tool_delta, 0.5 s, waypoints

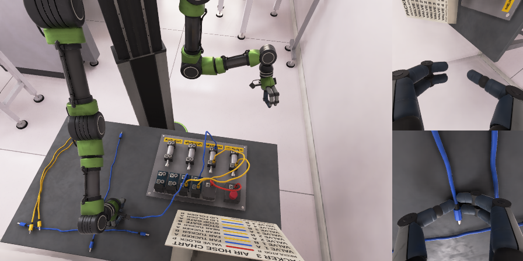R -322 1073 184, 0 100 -1, -31 0 -95, 6, tips 0 -13 129, 12 7 131, -12 12 131. L 372 828 623, 18 47 -86, 2 88 48, 31, tips 0 24 129, 12 -24 130, -12 -24 130. Base. Camera 1073, 2 86 51, 100 -2 0

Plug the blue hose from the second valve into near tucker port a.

R499499497500500500494t500511493i500489494m500491495 L500500500500500500501t500500500i500500500m500500500 B500500500
